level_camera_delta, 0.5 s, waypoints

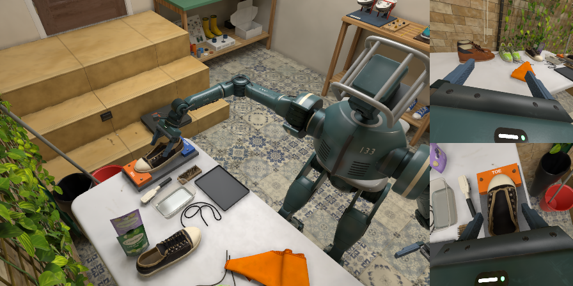R -255 916 898, -48 77 -42, -66 -1 75, 84. L 544 820 315, -95 7 -31, -30 10 95, 110. Base. Camera 1759, -1 70 71, 100 1 0

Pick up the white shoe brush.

R492453422503492497460 L500500500 B500500500
